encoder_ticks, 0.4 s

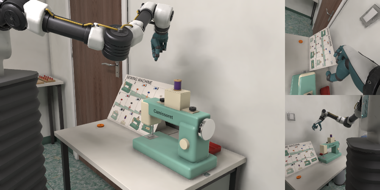R joints 26 68 89 83 -82 -21, 464 -527 414, -1 3 -100, 92 38 0, 38, tips 15 9 118, 15 80 112, 6 43 75, -10 40 67, -21 39 60. Torso joints 432. Base. Camera -773 -856 559, 93 29 -24, 30 -95 1
2343,2823,3061,2991,1120,1814,38,15,9,118,15,80,112,6,43,75,-10,40,67,-21,39,60,432,0,0,2048

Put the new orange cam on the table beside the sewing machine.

2274,2709,3143,2882,1158,1875,25,16,17,112,16,76,110,6,43,74,-10,40,65,-21,39,58,432,0,0,2048
